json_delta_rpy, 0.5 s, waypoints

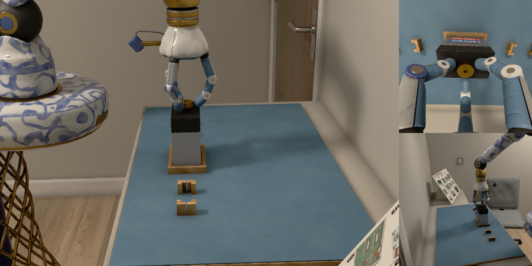R 475 -81 146, 0 1 -100, 19 98 1, 36, tips 0 -26 146, 22 13 146, -22 13 147. Camera 777 -1006 471, -26 89 -38, 96 28 -2

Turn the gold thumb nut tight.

{"arm": {"position": {"x": -0.2, "y": 0.9, "z": 0.4}, "rotation": {"roll": -0.7, "pitch": -0.4, "yaw": 58.8}, "grip": 0.21, "thumb": {"thumb_x": 0.0, "thumb_y": 4.0, "thumb_z": 0.0}, "index": {"index_x": -4.0, "index_y": -2.0, "index_z": 0.0}, "middle": {"middle_x": 5.0, "middle_y": -3.0, "middle_z": 0.0}}}
